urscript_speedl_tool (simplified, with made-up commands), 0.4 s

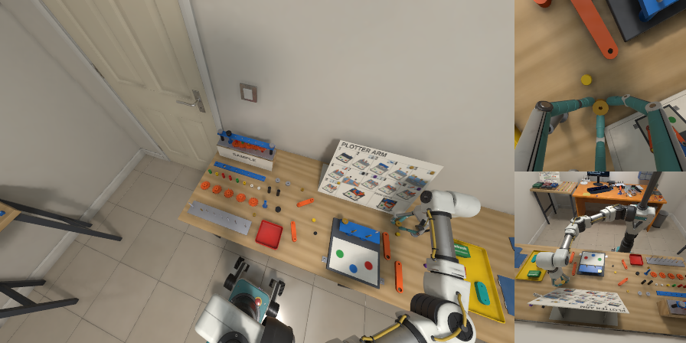R 691 866 196, 0 100 0, -21 0 98, 25, tips 0 -18 200, 17 10 200, -17 10 200. Base. Camera 1678, -1 87 50, 100 1 0

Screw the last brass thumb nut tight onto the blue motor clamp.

speedl(in_tool([0.000, 0.000, 0.000, 0.00, 0.00, 0.00]), a=5)
rq_move(244)
set_thumb([0.000, 0.026, -0.011])
set_index([-0.033, -0.017, -0.015])
set_middle([0.034, -0.018, -0.015])
set_base([0.000, 0.000, 0.000])
